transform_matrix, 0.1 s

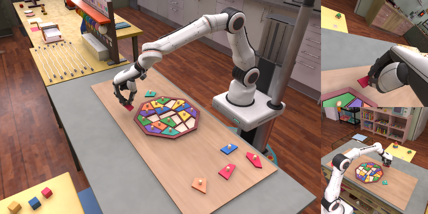R 736 -138 95, -1 -1 -100, 74 -67 0, 3, tips 21 52 177, 34 76 178, 9 76 178, -14 58 87, -30 57 78. Base. Camera 1097 796 797, -41 -69 -60, -85 52 -1
matrix: 0.668 0.744 -0.006 0.736 0.744 -0.668 -0.014 -0.138 -0.014 0.005 -1.000 0.095; gripper: 0.003; thumb: 0.021 0.052 0.177; index: 0.034 0.076 0.178; middle: 0.009 0.076 0.178; ring: -0.014 0.058 0.087; little: -0.030 0.057 0.078
base: 0.000 0.000 0.000

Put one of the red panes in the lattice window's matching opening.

matrix: 0.429 0.903 -0.001 0.701 0.903 -0.429 -0.007 -0.114 -0.006 0.002 -1.000 0.095; gripper: 0.000; thumb: 0.021 0.057 0.176; index: 0.033 0.074 0.177; middle: 0.009 0.074 0.177; ring: -0.015 0.058 0.086
